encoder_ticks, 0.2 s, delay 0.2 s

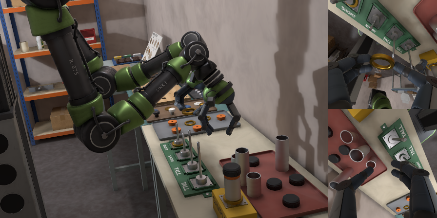R joints -11 3 116 -28 -92 -139, 501 -186 1007, -3 2 -100, -79 61 4, 39, tips 0 -29 146, 12 28 147, -12 27 146. L joints -23 19 95 40 -98 161, 454 -59 1028, -46 -10 -88, 41 -90 -11, 41, tips 0 29 128, 12 -30 130, -12 -27 130. Torso joints 729. Base. Camera 68 -1099 1439, 27 91 -33, 94 -31 -10
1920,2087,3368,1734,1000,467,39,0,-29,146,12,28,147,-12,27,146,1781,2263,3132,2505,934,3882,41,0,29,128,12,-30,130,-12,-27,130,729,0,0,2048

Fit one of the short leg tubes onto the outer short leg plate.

2092,2106,3307,1831,1115,321,39,0,-29,146,12,28,147,-12,27,146,1709,2262,3006,2501,1029,3810,26,0,18,124,12,-17,126,-12,-17,126,729,0,0,2048
